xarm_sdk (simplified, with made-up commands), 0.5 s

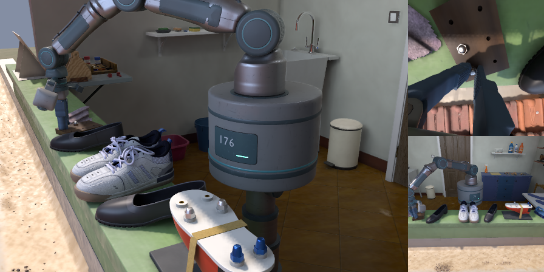R 278 -669 32, 0 1 -100, 69 73 0, 12. Base. Camera 1060 598 470, -74 -59 -33, -62 79 -1
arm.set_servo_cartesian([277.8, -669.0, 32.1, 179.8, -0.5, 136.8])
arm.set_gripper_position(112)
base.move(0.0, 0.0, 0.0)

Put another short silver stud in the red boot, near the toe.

arm.set_servo_cartesian([280.7, -657.0, 73.1, 179.7, -0.7, 139.8])
arm.set_gripper_position(85)
base.move(0.3, 0.0, 0.0)
